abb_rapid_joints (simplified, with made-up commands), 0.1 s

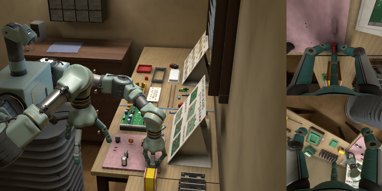R joints 119 60 -85 111 -123 147 88, 386 -320 318, 0 0 -100, 0 100 0, 142, tips 0 -82 147, 71 41 147, -71 41 147. L joints 82 3 -89 60 -130 104 55, 581 -16 21, 0 0 -100, 87 50 0, 21, tips 0 18 147, 16 -9 146, -16 -9 147. Torso joints 291. Base. Camera 708 -1236 984, -12 88 -46, 99 14 0
T_ROB_R: MoveAbsJ [119.4,59.7,-84.8,111.3,-122.7,146.6,88.5], v10, fine, tool0;
T_ROB_R: g_MoveTo 142.1;
T_ROB_R: Set_thumb [0.0,-81.8,146.7];
T_ROB_R: Set_index [70.7,40.8,146.7];
T_ROB_R: Set_middle [-70.7,40.8,146.7];
T_ROB_L: MoveAbsJ [81.7,2.7,-89.0,60.0,-130.3,104.0,54.7], v10, fine, tool0;
T_ROB_L: g_MoveTo 20.5;
T_ROB_L: Set_thumb [0.0,18.5,147.0];
T_ROB_L: Set_index [15.6,-9.2,146.3];
T_ROB_L: Set_middle [-15.9,-8.9,147.0];
Set_torso [291.4];
Set_base [0.0,0.0,0.0];

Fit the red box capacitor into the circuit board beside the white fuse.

T_ROB_L: MoveAbsJ [81.5,2.7,-89.0,60.2,-130.4,103.9,54.9], v10, fine, tool0;
T_ROB_L: g_MoveTo 15.1;
T_ROB_L: Set_thumb [0.0,13.5,147.0];
T_ROB_L: Set_index [12.6,-7.2,147.3];
T_ROB_L: Set_middle [-11.9,-6.9,147.0];
Set_base [0.1,-0.1,0.0];
